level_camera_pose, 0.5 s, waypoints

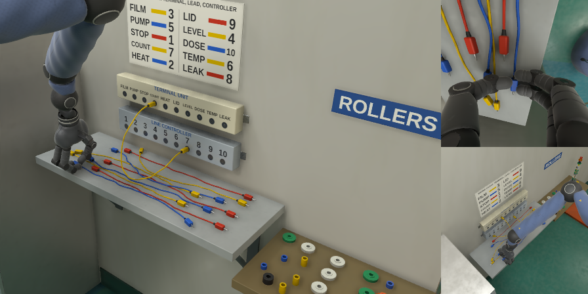R -439 690 1253, -2 97 23, -57 18 -80, 4, tips 0 -15 158, 15 9 160, -15 14 160. Base. Camera 697, 2 43 90, 100 -5 0
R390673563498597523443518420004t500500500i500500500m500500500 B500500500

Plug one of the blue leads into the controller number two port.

R390668563498597523443518420000t500512494i500489494m500490495
